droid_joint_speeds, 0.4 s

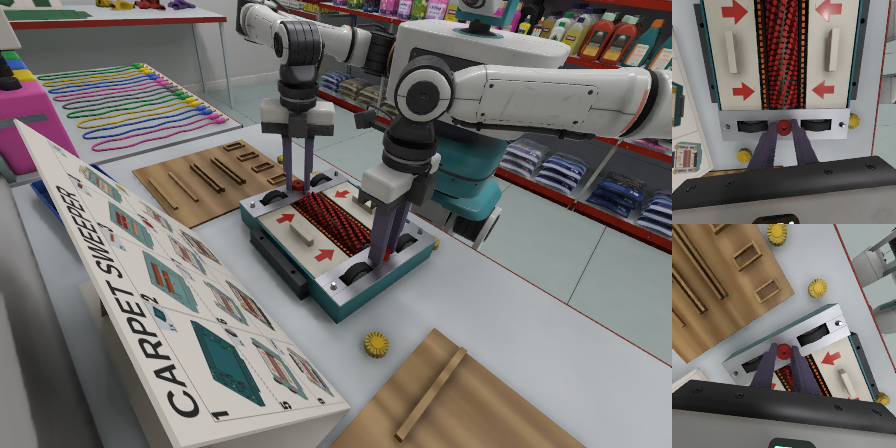R joints 104 39 -94 106 -78 91 -157, 431 -152 66, 0 0 -100, -70 72 0, 25. L joints 109 24 -103 92 -73 85 152, 472 90 68, 0 0 -100, -100 4 0, 26. Torso joints 231. Base. Camera 821 239 428, -62 -45 -65, -64 77 8

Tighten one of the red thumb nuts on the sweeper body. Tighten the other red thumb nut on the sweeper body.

[0.01, 0.00, -0.02, 0.00, 0.01, -0.01, 0.49, 0.89, -0.04, 0.01, 0.05, 0.00, -0.04, 0.03, -0.49, 0.89, 0.000, 0.000, 0.000, 0.000]
